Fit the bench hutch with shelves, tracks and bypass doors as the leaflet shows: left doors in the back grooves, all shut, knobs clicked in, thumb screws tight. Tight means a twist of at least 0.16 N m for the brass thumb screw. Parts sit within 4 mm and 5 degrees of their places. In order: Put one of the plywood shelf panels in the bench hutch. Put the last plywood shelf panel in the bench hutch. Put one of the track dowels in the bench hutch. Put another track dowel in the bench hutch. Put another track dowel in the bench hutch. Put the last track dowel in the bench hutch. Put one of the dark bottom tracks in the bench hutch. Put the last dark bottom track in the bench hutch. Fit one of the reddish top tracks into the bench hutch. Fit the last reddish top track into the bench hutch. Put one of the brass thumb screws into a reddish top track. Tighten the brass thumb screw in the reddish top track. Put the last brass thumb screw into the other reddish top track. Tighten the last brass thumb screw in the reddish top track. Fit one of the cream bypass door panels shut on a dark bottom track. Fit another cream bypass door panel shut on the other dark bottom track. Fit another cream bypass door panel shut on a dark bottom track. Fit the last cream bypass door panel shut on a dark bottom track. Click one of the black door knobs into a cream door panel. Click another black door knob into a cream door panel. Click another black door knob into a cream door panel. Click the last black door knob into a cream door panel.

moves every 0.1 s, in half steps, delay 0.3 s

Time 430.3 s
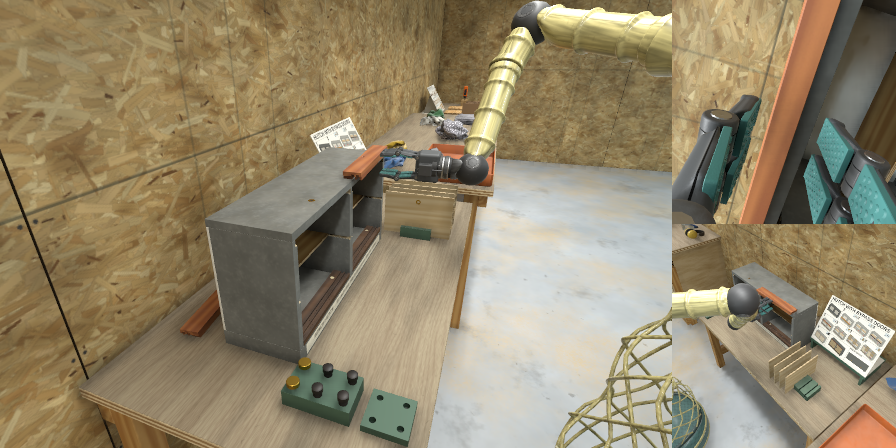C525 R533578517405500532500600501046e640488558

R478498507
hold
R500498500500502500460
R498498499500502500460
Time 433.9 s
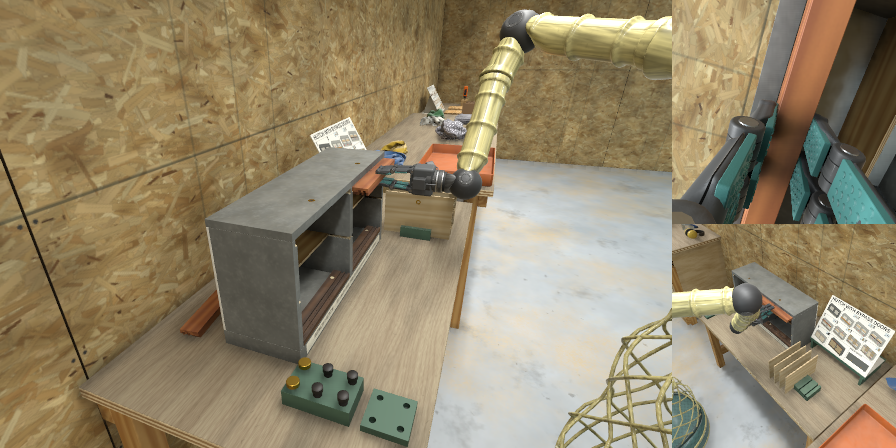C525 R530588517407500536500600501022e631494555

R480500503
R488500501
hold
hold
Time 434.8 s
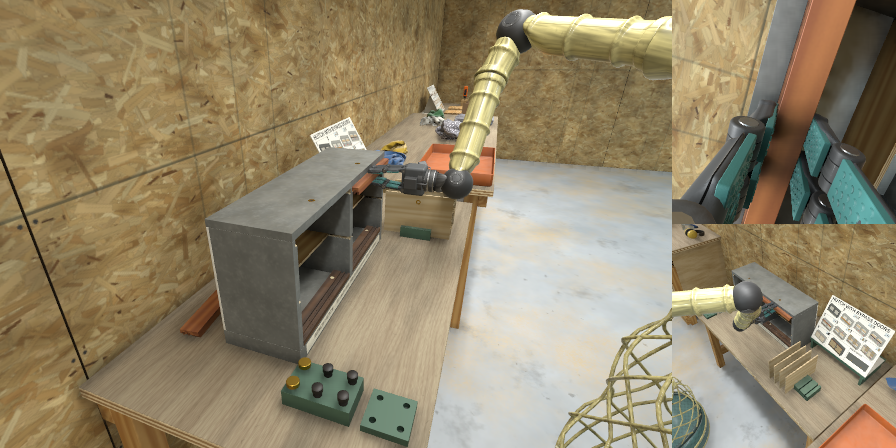C525 R526588519407500537500600501028e628493553

R518498491
R530502486
R524518488
R510534494
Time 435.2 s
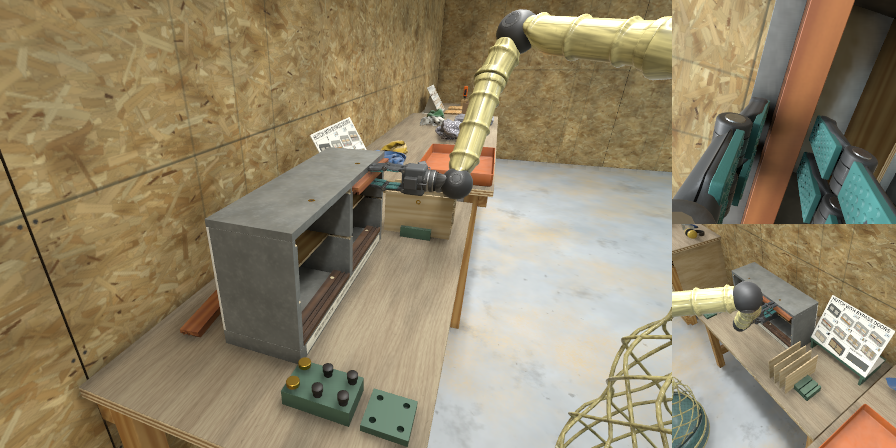C525 R526588519407500537500600501034e629493554

R490528502500498500500
R477512508
R474500511
R476498508
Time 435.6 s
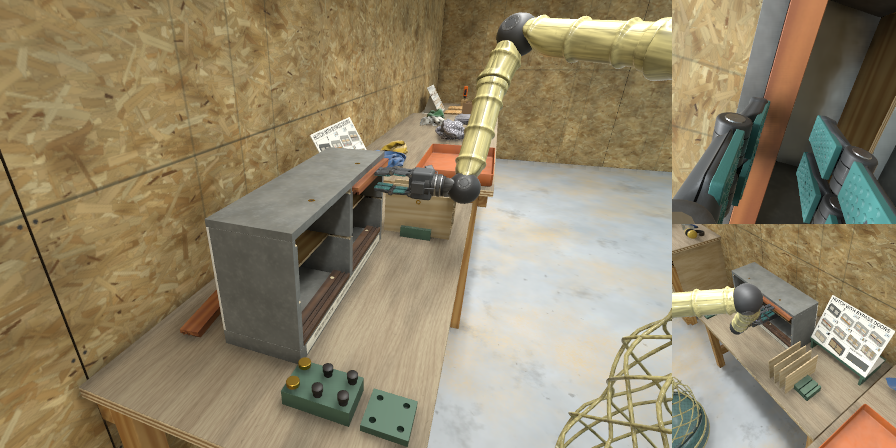C525 R530593517407500537501600501034e627497553

R482498504
hold
hold
R514500494
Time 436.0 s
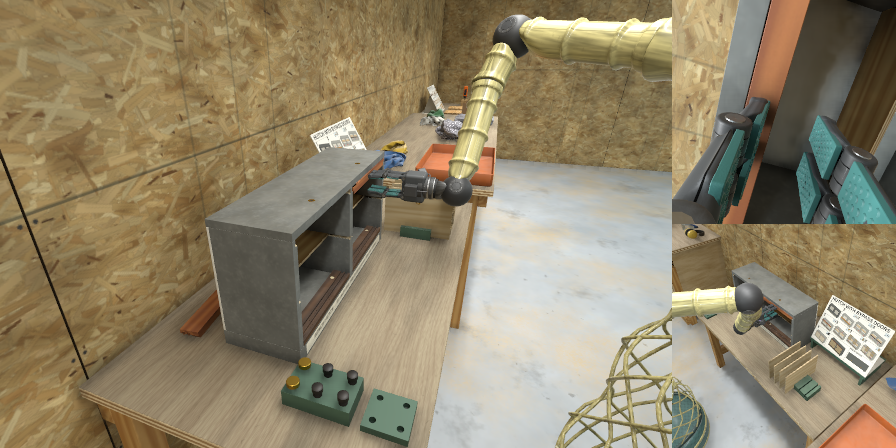C525 R525594519407500536500600501034e625497552

R534500486
R542500484494494490500
R536500487490490481500
R524500492486486475500
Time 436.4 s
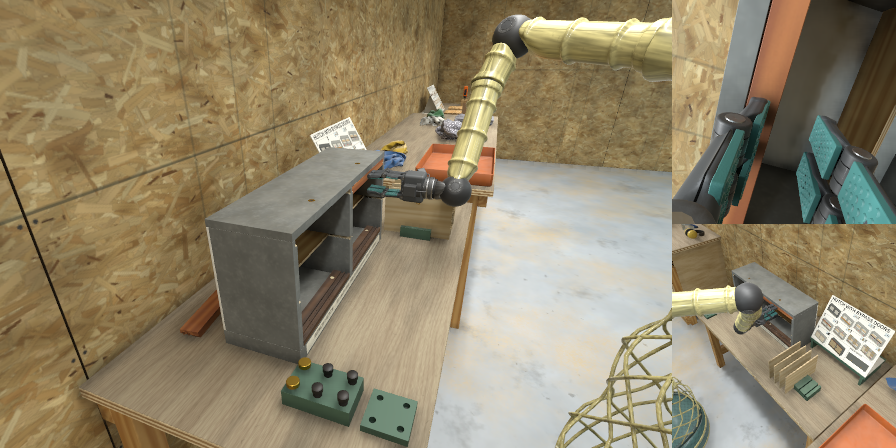C525 R527594518407500536500600501034e627497553

R514502499485486472528
R510498503484486471500
R512496504483488468500
R515490506483490468500
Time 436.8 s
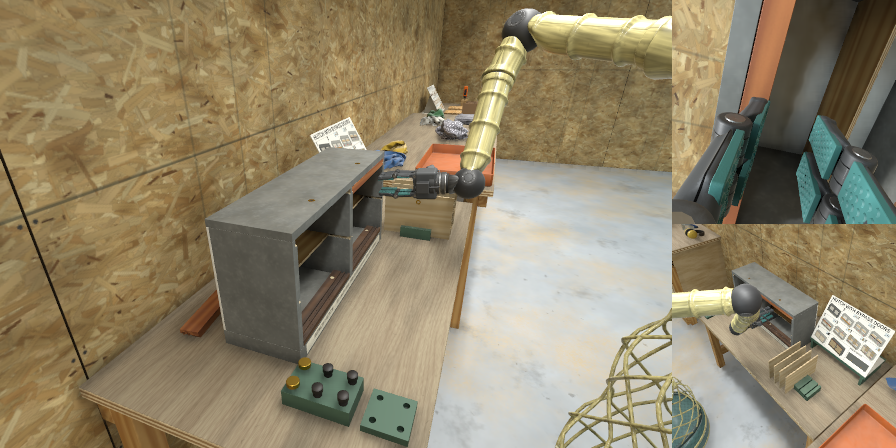C525 R534594516406516528515599493034e638489557

R515482506483494468500
R517476511484496467500
R516470517484498467500
R516460525484502467500
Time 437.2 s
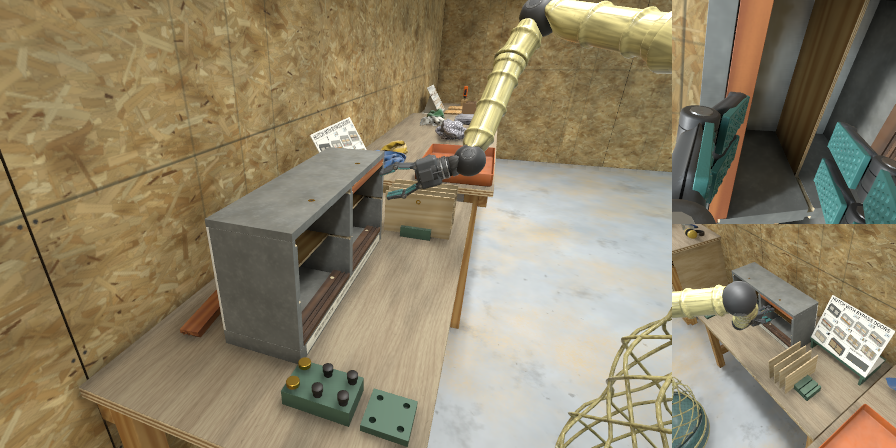C525 R537593518410540518537591483062e650477559

R515452531486504467500
R513446539486506467500
R511442544486508466500
R505442546488508467500
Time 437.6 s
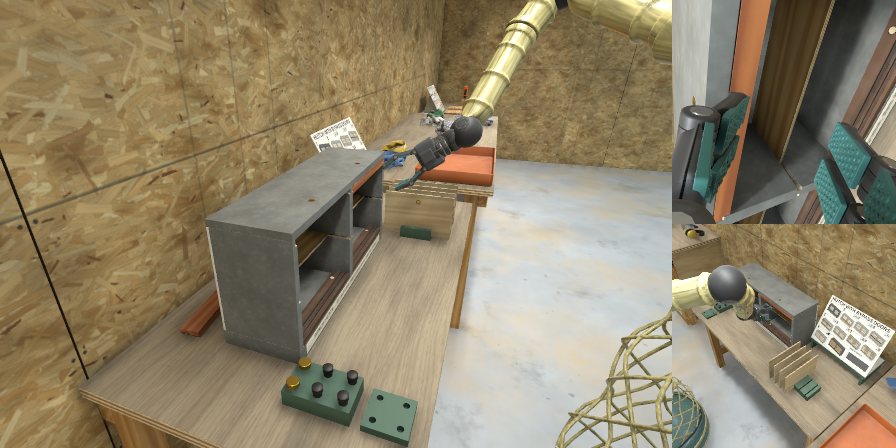C525 R541586522422562511558577473062e654455552

R500444543489508469500
R499448540489508469500
R496452538492508469500
R492456537493508467500
